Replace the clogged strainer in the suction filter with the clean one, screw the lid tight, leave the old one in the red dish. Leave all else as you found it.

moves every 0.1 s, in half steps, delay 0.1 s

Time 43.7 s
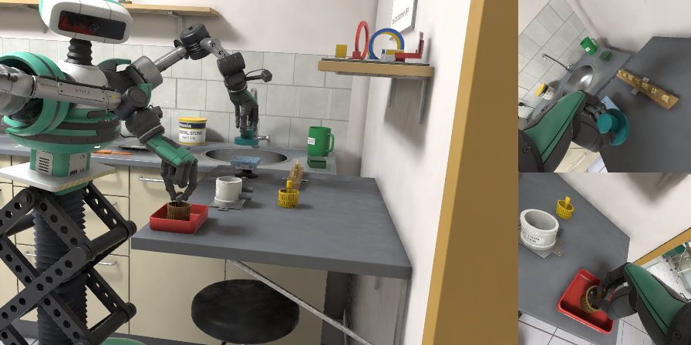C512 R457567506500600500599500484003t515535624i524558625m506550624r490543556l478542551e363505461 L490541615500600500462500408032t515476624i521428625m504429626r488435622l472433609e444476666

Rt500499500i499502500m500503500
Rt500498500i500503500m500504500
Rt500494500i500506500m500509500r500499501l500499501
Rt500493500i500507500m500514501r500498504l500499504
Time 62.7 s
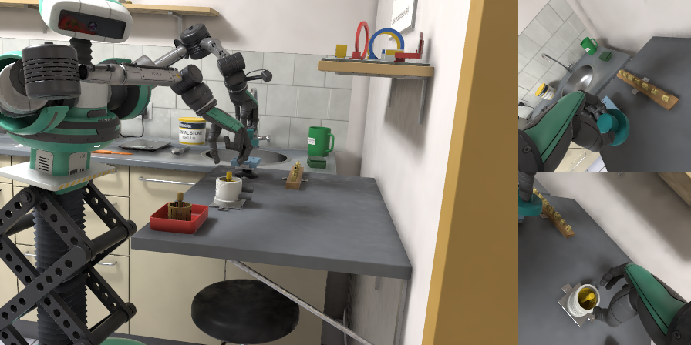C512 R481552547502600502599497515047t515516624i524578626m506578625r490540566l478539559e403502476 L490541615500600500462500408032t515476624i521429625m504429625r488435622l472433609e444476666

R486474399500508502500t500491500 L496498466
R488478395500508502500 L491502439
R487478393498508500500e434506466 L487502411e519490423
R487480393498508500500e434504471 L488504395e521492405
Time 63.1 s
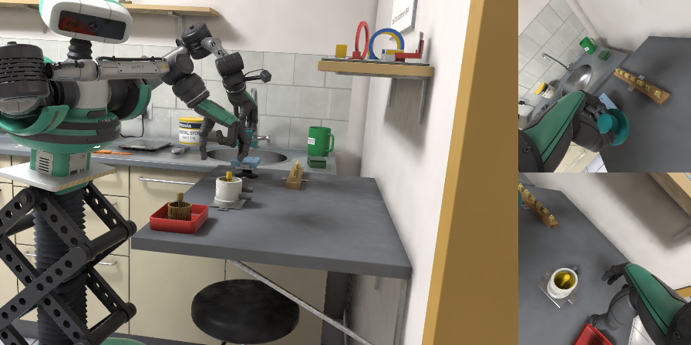C512 R478547528501600502600498510069t515505624i524589626m506589625r490540566l478539559e390503469 L489542607500600500462500408032t515476624i521429625m504429625r488435622l472433609e446475661

R485478393498508500500 L487504387e518496397
R487478393498508502500 L484506385e514504398
R487478393498508502500 L484506385e508510394
R488480395498508502500 L487504387
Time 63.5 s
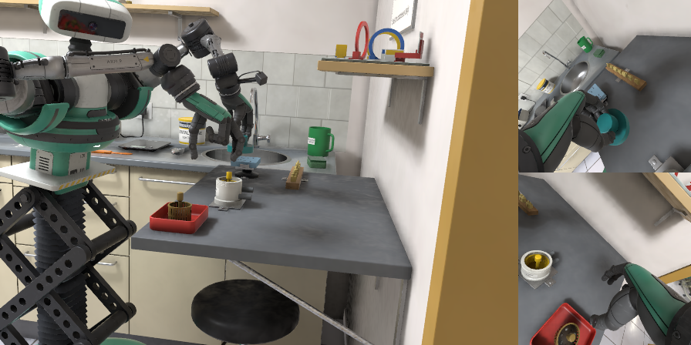C512 R475543506501600501600499504070t515504624i524589626m506589625r490540566l478539559e378505464 L486543584500600501462501408032t515476624i521429625m504429625r488435622l472433609e449475641

R486480399498508500500 L487504387
R488482413498506500500 L486506395
R490486433500504502500 L487512411
R495490460500504502500 L492514428e496536436
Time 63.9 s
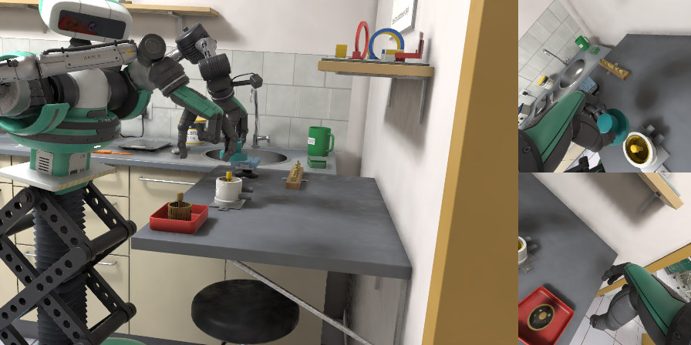C512 R472539487500600500600500500070t515504624i524589626m506589625r490540566l478539559e369507461 L483544562500600501462501407032t515476624i521429625m504429625r488435622l472433609e449479620

R498496484 L494516446e503540453
L496514464e507538473
R500500502 L498508482e507526489
Le506514499
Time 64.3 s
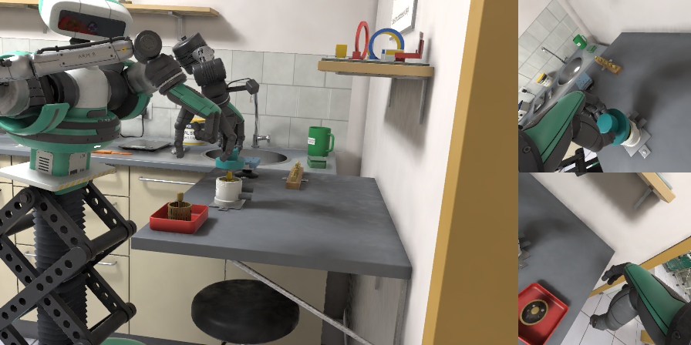C512 R472538483500600500600500498070t515504624i524589626m506589625r490540566l478539559e368508461 L481547553500600501462500407032t515476624i521429625m504429625r488435622l472433609e449487609

hold
L500500500e505508505
hold
hold
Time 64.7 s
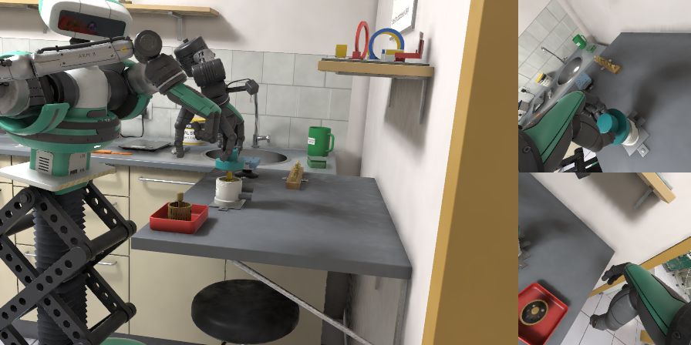C512 R472538484500600500600500498070t515504624i524589626m506589625r490540566l478539559e368508461 L481547552500600500462500408032t515476624i521429625m504429625r488435622l472433609e450489609

hold
hold
L498512502e509516505
L498526504e515528506
L498534504e517534506
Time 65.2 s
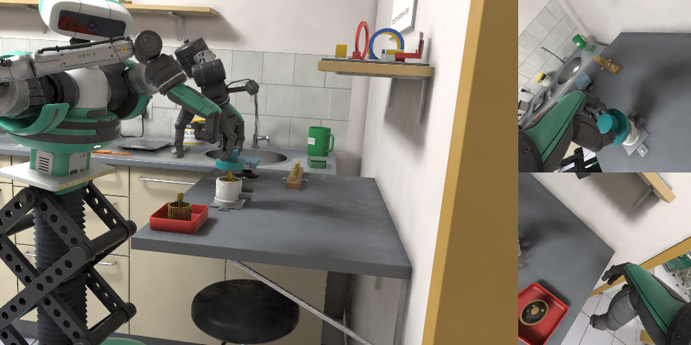C512 R472538484500600500600500498070t515504624i524589626m506589625r490540566l478539559e368508461 L482548552500600500462500408032t515476624i521429625m504429625r488435622l472433609e451490609

L500530502e513528505
L498524500e508520503
L498518500e506520503
L498516500e506518501
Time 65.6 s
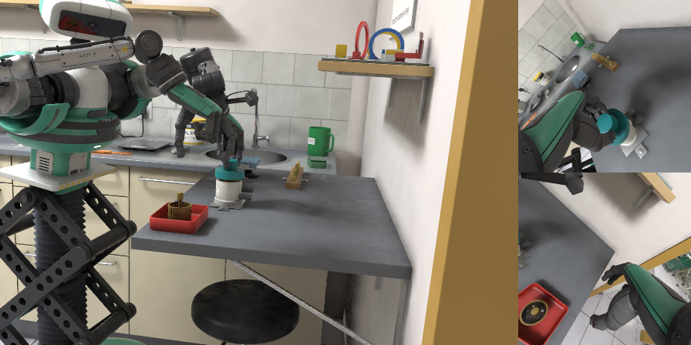C512 R472538484500600500600500498070t515504624i524589626m506589625r490540566l478539559e368508461 L482554552500600500462500408032t515476624i521429625m504429625r488435622l472433609e453496610

L500512502e506516501
L500510502e504512504
hold
hold
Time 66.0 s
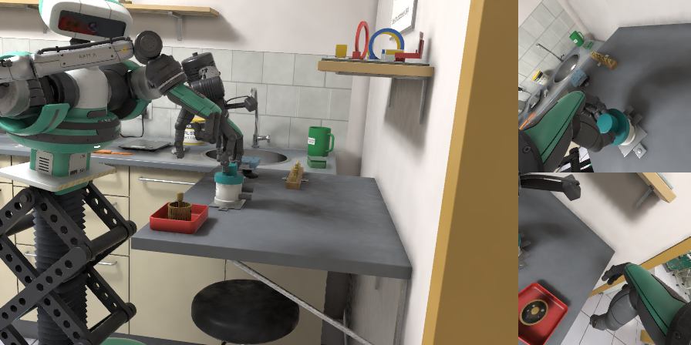C512 R472538484500600500600500498070t515504624i524589626m506589625r490540566l478539559e368508461 L481557552500600500462500408032t515476624i521429625m504429625r488435622l472433609e454499610

L498500500500528500500e500478516
Re500496500 L500500500500558500500e500462532
L500502502500590500500
L498502502500608500500
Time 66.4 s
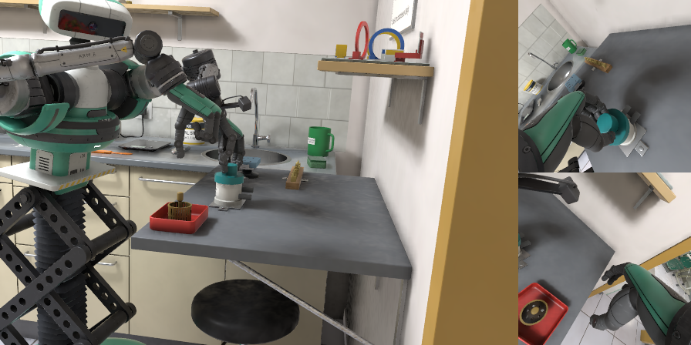C512 R472538484500600500600500498070t515504624i524589626m506589625r490540566l478539559e368507461 L481557552500600500446500416032t515476624i521429625m504429625r488435622l472433609e455496613

L498502502500618500500
L500502502500620500500
L500502502500620500500t502473492m500508498e511502609
L498502502500622500500
